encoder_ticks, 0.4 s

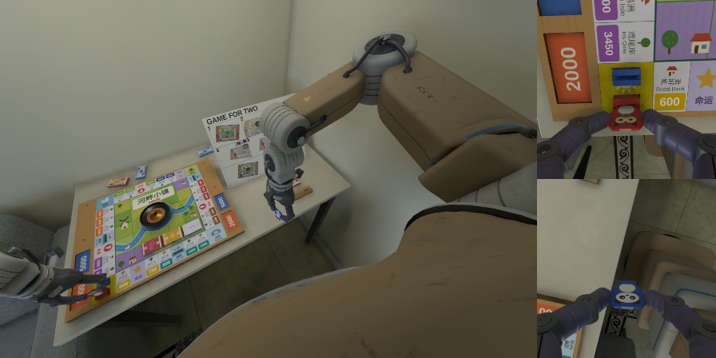R joints 98 27 -112 121 -70 -3 -10, 309 -199 138, -1 0 -100, -98 -22 1, 27, tips 0 -21 146, 0 23 146. L joints 91 43 -123 93 -58 -1 -130, 383 350 63, 0 0 -100, 1 -100 0, 27, tips 0 21 145, 0 -22 146. Torso joints 535. Base. Camera 86 -37 639, 55 -31 -78, -49 -87 0
3166,2353,771,3421,1250,2009,1929,27,0,-21,146,0,23,146,3089,2537,654,3107,1389,2035,570,27,0,21,145,0,-22,146,535,0,0,2048

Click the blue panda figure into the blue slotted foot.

3166,2353,771,3421,1250,2009,1927,13,0,-6,140,0,0,137,3085,2535,654,3106,1391,2033,571,13,0,15,143,0,-12,143,535,0,0,2048
